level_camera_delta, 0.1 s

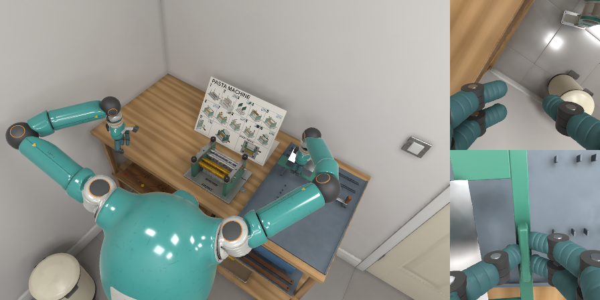R 401 1139 822, 0 100 1, -55 1 -84, 1, tips 0 -10 144, 12 8 146, -12 8 146. L -367 1048 844, 1 100 0, -5 0 -100, 30, tips 0 24 145, 12 -24 147, -12 -23 147. Base. Camera 1249, 5 78 63, 100 -6 0

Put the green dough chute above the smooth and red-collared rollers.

R471462511500500500499t500537473i500470481m500469480 L500500500500500500501t500500500i500500500m500500500 B500500500
